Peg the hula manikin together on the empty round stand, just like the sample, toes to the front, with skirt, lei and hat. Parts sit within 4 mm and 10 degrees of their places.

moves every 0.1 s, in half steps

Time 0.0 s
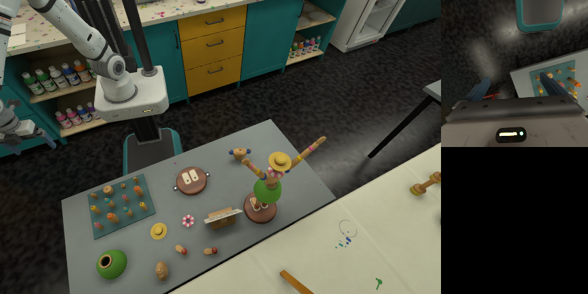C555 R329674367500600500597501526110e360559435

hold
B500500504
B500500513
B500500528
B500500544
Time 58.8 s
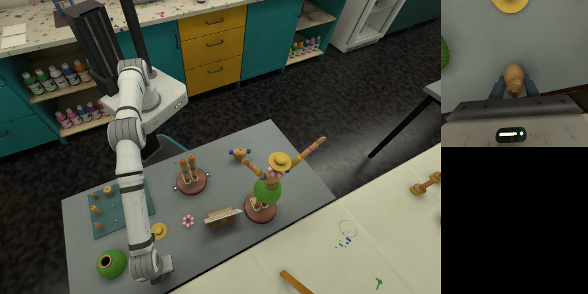C555 R449734275501600500595499531040e430636357

R501486507500510500500
R504468518500520500500
R509452544500534500500
R514442570500546500500
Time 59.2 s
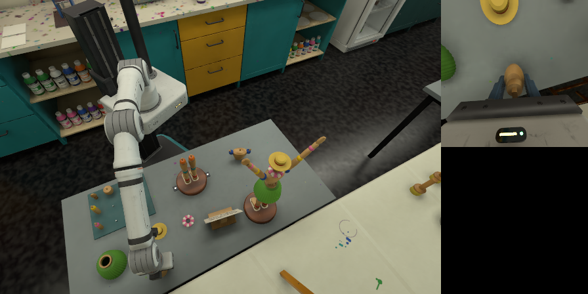C555 R450729278501600500598499520040e430626360

R518434588501552502500
R518432598501554502500
R520432601501554502500
R519432602501554502500
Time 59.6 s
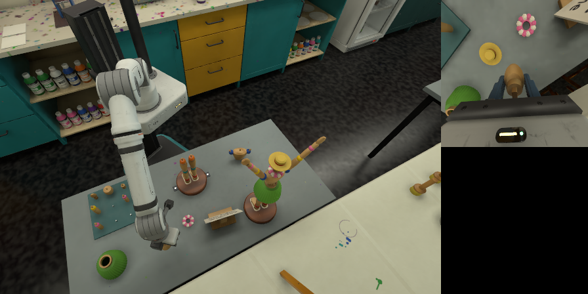C555 R454714300500600499597499477040e433600372

R518432600503554500500
R516432599503552500500
R519432599503552500500
R519432599500550500500
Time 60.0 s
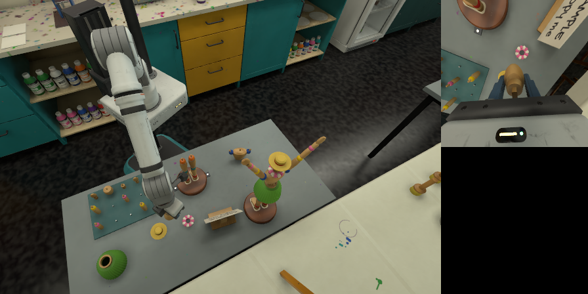C555 R458700321500600499581500441040e433581388

R518430598500548500500
R516430599503548500500
R518432600503544500500
R518436598503538500500
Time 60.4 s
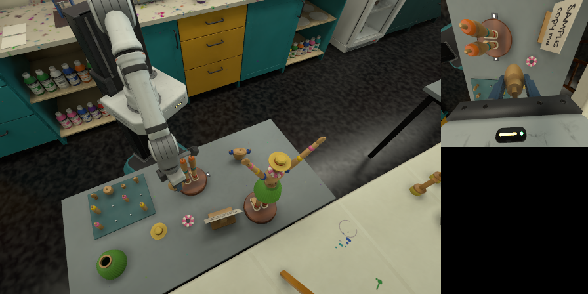C555 R462685343500600499555499417040e430566407

R517446583503530500500
R514460563500520500500
R509478534500510500500
hold
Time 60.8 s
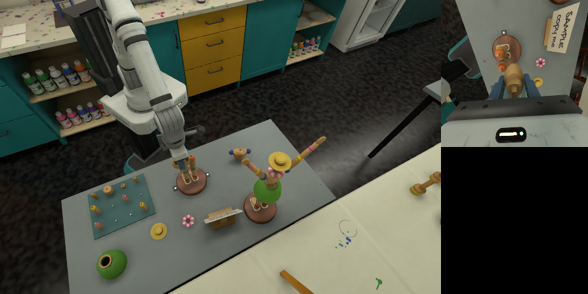C555 R465676356500600499542499409040e427560420

R500500500
hold
R501498504
R506500518500496500500
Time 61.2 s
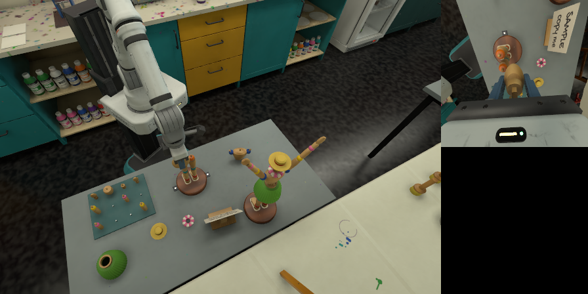C555 R465676357500600500541500409040e427560420

R513504536500492500500
R514506545499494498500
R514506540
R508508524
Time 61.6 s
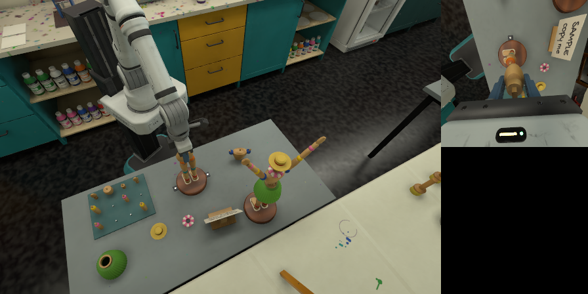C555 R468677365501600499544499410040e427559424

R503510510
R500512503
R498514501
R500514500
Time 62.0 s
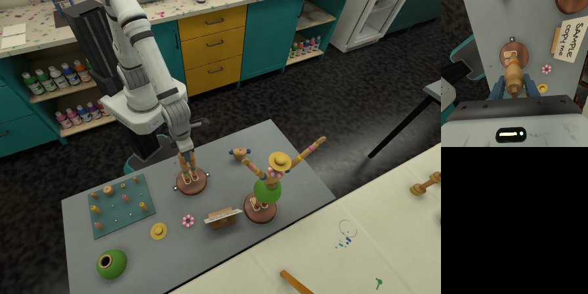C555 R468680367501600499544499410040e428559424

R500514500
R500512500
R500510500
hold
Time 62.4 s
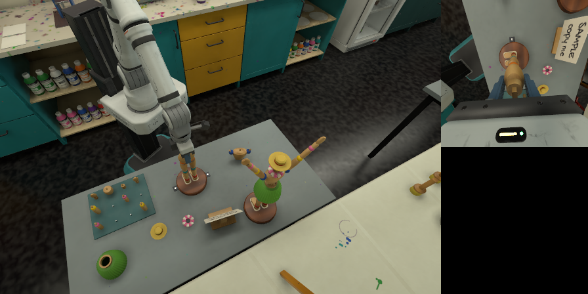C555 R468683367501600499544499410040e429560422

hold
R500502500501500502528
hold
hold
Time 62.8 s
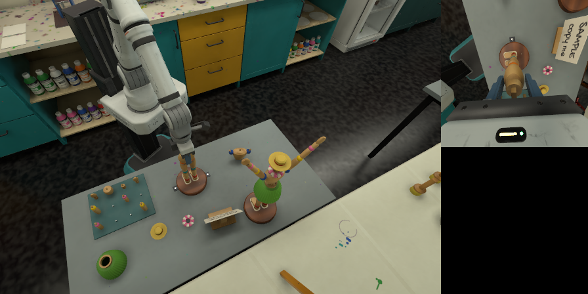C555 R468683367500600500544499410050e430560422

hold
hold
hold
R500494500
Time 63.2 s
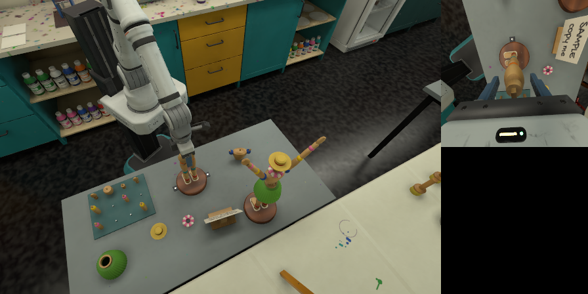C555 R468683367500600500544500410068e430560422

R498468501
R498442501
R497428500
R495434494
